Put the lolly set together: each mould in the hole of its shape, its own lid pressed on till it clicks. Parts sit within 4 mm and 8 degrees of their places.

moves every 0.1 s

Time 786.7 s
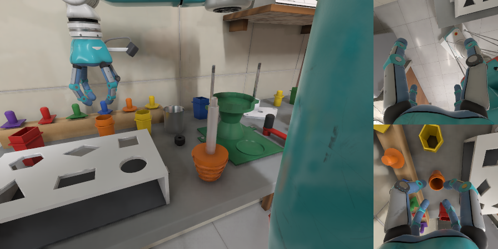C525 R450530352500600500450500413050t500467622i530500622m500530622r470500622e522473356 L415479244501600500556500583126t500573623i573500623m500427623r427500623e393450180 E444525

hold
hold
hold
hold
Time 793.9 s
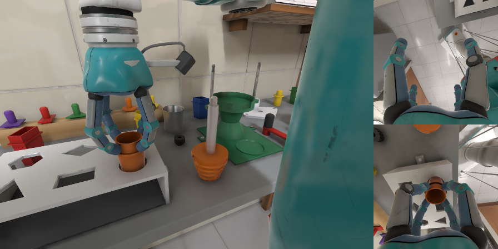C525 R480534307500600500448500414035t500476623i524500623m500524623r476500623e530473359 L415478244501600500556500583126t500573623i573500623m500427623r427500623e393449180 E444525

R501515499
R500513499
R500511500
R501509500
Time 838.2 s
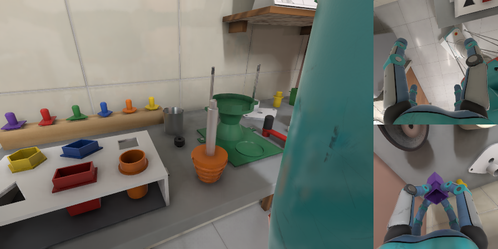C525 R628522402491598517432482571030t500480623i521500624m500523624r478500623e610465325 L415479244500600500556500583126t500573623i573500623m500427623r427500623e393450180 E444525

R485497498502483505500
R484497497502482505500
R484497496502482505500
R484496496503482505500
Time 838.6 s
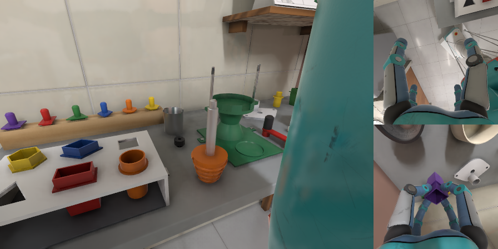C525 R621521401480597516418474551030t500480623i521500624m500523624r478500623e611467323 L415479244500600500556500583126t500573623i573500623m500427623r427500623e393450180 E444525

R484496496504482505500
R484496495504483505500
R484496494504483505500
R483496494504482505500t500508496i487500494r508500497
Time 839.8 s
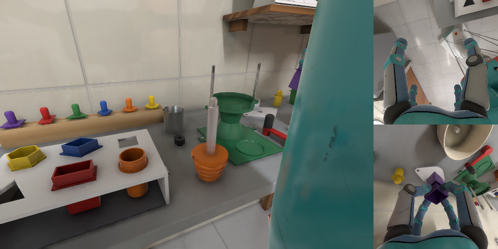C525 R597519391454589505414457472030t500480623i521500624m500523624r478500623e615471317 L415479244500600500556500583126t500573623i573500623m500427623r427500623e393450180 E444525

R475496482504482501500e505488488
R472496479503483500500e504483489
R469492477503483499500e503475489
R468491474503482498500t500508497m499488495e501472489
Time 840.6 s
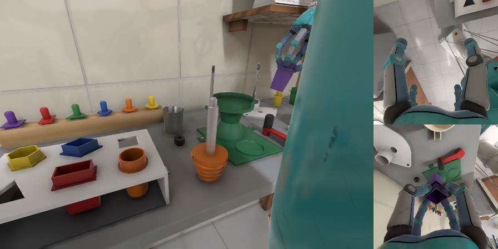C525 R568512369462592489438466429030t500480623i521500624m500523623r478500623e616452308 L415479244500600500556500583126t500573623i573500623m500427623r427500623e393450180 E444525

R457490469501483494500
R456491470501483494500
R455493473501484492500i487501494m499488496
R453495475502484491500i487501494m499488496
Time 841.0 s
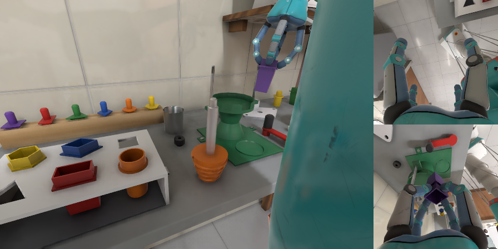C525 R549509356476596484454474415030t500480623i521500624m500523623r478500623e613449313 L415479244500600500556500583126t500573623i573500623m500427623r427500623e393450180 E444525

R452497477501485490500i487501494m499488496
R453499478500486489500i487501494m499488495
R452502477499485490500i487501494m499488495
R453503476498485491500i487501494m499488495
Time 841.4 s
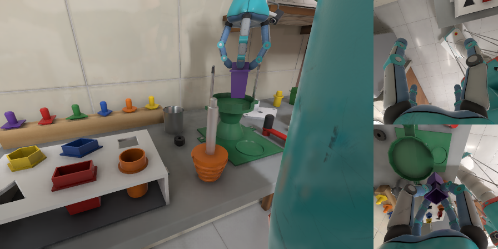C525 R528510347496598480471480407029t500480623i521500624m500523623r478500623e601447331 L415479244500600500556500583126t500573623i573500623m500427623r427500623e393450180 E444525

R454503473495484493500i487501494m499488496
R455504471494484496500i487501494m498488496
R453504472494484500500i487501494m498488495
R451505474496484503500i487501494m498488495
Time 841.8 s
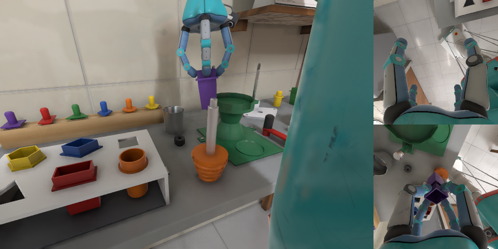C525 R508512335506596473493473404029t500480623i521500624m500523623r478500623e580450348 L415479244500600500556500583126t500573623i573500623m500427623r427500623e393450180 E444525

R449506478499484505500i487501494m498488495e448507523
R448506482502485506500i487501494m498488495e445504517
R448507486504485507500i487501494m498488495e445505512
R450509489506485507500i487501494m498488495e449508509
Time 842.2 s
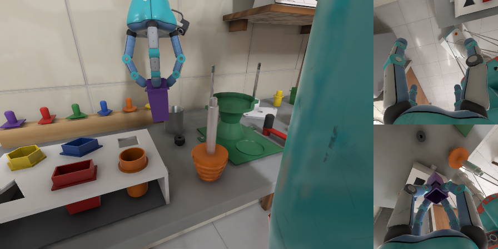C525 R486516328504597478517477404029t500480623i521500624m500523623r478500623e556452356 L415479244500600500556500583126t500573623i573500623m500427623r427500623e393450180 E444525

R459510491506486507500t500509496i486501493m498487495r508501497
R470510493506487506500t500508497i487501495m498488496
R482508495504490504500m498488496
R491506497503493502500m498488496
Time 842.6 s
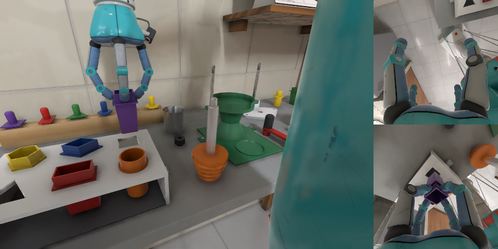C525 R474520326500599485535486407030t500480623i521500624m500523623r478500623e541455358 L415479244500600500556500583126t500573623i573500623m500427623r427500623e393450180 E444525

R497503499i487501494m498488495
Ri487501494m498488495
R501498499500500501500i487501494m498488495
R501498499i487501494m498488495
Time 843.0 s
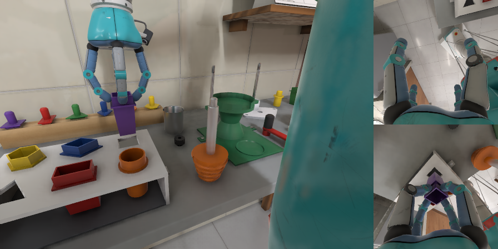C525 R473521326500599486537487408029t500480623i521500624m500523623r478500623e540456358 L415479244501600500556500583126t500573623i573500623m500427623r427500623e393450180 E444525

Ri487501494m498488495
Ri487501494m498488495
Ri487501494m498488495
Ri487501494m498488496
R501500500i487501494m498488496
R501508500i487501494m498488496
R500517500i487501494m498488495
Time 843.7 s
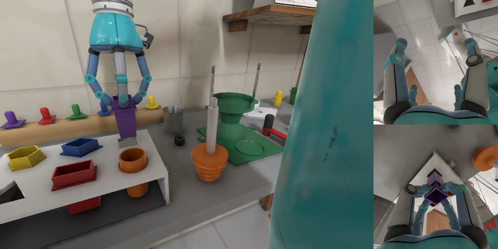C525 R473523326500599486537487408030t500480623i521500624m500523623r478500623e540457358 L415479244501600500556500583126t500573623i573500623m500427623r427500623e393450180 E444525

R500523499i487501494m498488495
R500525499i487501494m498488495
R501522500i487501494m498488495
R501518500i487501494m498488496
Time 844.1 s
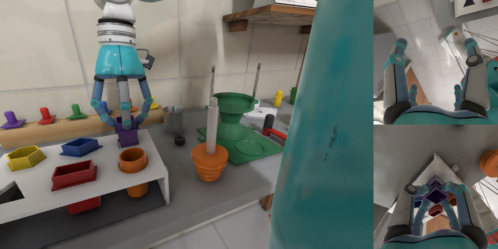C525 R473533326500599486537487408029t500480623i521500624m500523623r478500623e538462359 L415479244501600500556500583126t500573623i573500623m500427623r427500623e393450180 E444525

R501514499i487501494m498488496
R500512499i487501494m498488496
R500511500i487501494m498488495
R501509500i487501494m498488495e498501500
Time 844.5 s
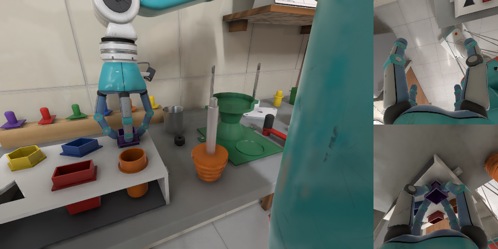C525 R473540326500599486537487408029t500480623i521500624m500523623r478500623e537465359 L415479244501600500556500583126t500573623i573500623m500427623r427500623e393450180 E444525

R501505500i487501494m498488495
Rt500509496i486501494m498487495r509500497
Rt500510495i485501493m498486494r510500496
Rt500511495i483501492m498484494r512501496
Rt500508497i487501495m498488496r509500497
Rt500503499i495500498m499496499r503500499
Rt500499500i501500500m500501500r499500500
Rt500498500i502500500m500502500r498500500
Rt500496500i504500500m500503500r497500500
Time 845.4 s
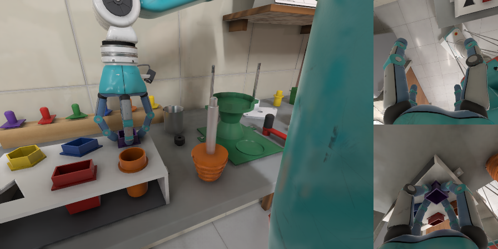C525 R473540326500599486537487408033t500479623i523500624m500525624r476500623e537464359 L415479244501600500556500583126t500573623i573500623m500427623r427500623e393450180 E444525

Rt500495500i505500500m500504500r496500500
Rt500488500i509500500m500508500r491500500
Rt500487500m500505499r494500500
Rt500488500i505500499r496500500
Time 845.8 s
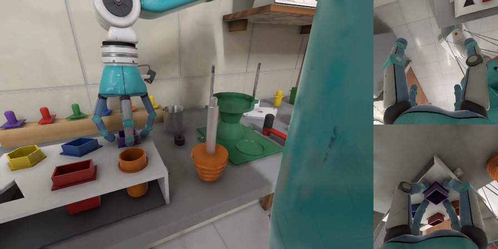C525 R473541326500599486537487408047t500471622i530500624m500531623r470500623e537464359 L415479244501600500556500583126t500573623i573500623m500427623r427500623e393450180 E444525

R500499500t500491501
R500498500t500490500i505500500m500504500r495500500
R500489500t500485500i510500500m500509500r490500500
R503479500500501500500t500486499
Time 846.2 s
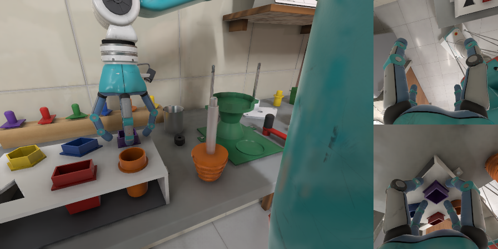C525 R473539326500599486537487408064t500458623i536500623m500535623r465500623e537464359 L415479244501600500556500583126t500573623i573500623m500427623r427500623e393450180 E444525

R514472504502504498500t500498500
R526470508504506496500t500505501
R535470510505507496500i501500500
R540472511505507496500
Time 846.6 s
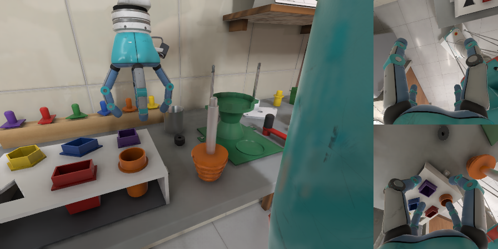C525 R482527329503600491529491405070t500457623i541500623m500540623r459500623e547457358 L415479244501600500556500583126t500573623i573500623m500427623r427500623e393450180 E444525

R543474512505506496500t500502500
R543475512504505496500
R543475511504505495500
R544476512504506495500
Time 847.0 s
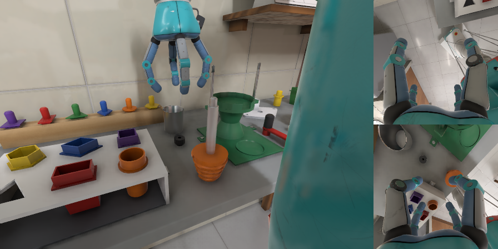C525 R498518334507600496522495403069t500459623i541500623m500541623r459500623e565451354 L415479244501600500556500583126t500573623i573500623m500427623r427500623e393450180 E444525

R544478513504506495500
R544479514504505495500
R544481515504505495500
R545483517504505495500
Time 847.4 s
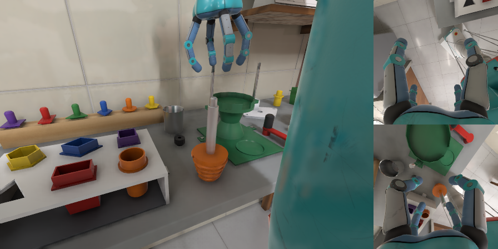C525 R520508340515599502512500401068t500459623i541500623m500541623r459500623e584448345 L415479244501600500556500583126t500573623i573500623m500427623r427500623e393450180 E444525

R545487519504505495500
R544490522504505495500
R543493524504505495500e530503475
R543495526504505495500
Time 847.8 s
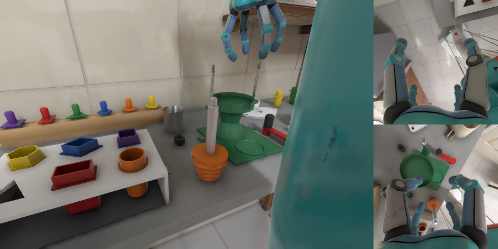C525 R539504349522597506505505400068t500459623i541500623m500541623r459500623e599448334 L415479244501600500556500583126t500573623i573500623m500427623r427500623e393450180 E444525

R543497526504505495500
R544499525504505494500
R544500524505505494500
R544501523505506493500
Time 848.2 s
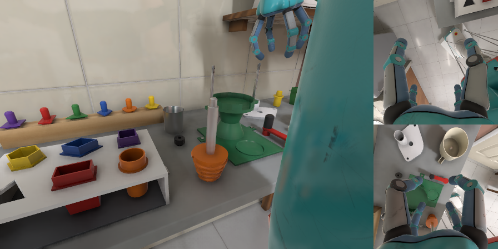C525 R556503359529595509499510400068t500459623i541500623m500541623r459500623e607448323 L415479244501600500556500583126t500573623i573500623m500427623r427500623e393450180 E444525

R544503522506508494500e512500482
R544505522508508495500e511502482
R544508523511508498500e511501480
R542510525512509500500e510500481
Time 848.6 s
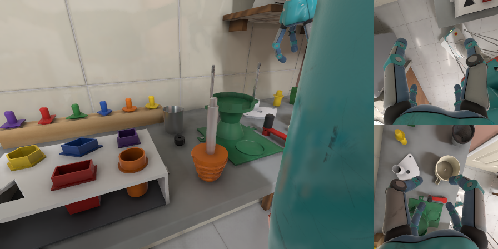C525 R577506370538591516487522403068t500459623i541500623m500541623r459500623e612448315 L415479244501600500556500583126t500573623i573500623m500427623r427500623e393450180 E444525

R540512527514509503500e508501483
R538514529515509505500e508505485
R536515530515509507500e507508489
R533516532514509509500e504504494
